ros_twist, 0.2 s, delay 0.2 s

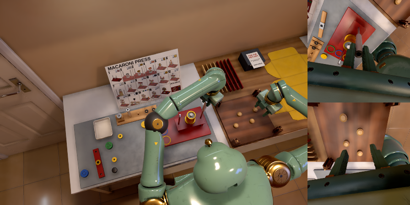R 385 -408 182, 0 0 -100, -97 -23 0, 50. L 461 -119 291, 0 0 -100, -92 -40 0, 17. Base. Camera 75 193 1240, 43 -6 -90, -26 -96 -5

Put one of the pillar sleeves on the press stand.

right_twist: {linear: {x: 0.000, y: 0.000, z: 0.000}, angular: {x: 0.00, y: 0.00, z: 0.00}}
right_gripper: {position: 0.050}
left_twist: {linear: {x: 0.000, y: 0.002, z: -0.020}, angular: {x: 0.00, y: 0.00, z: 0.00}}
left_gripper: {position: 0.008}
cmd_vel: {linear: {x: 0.000, y: 0.000}, angular: {z: 0.00}}
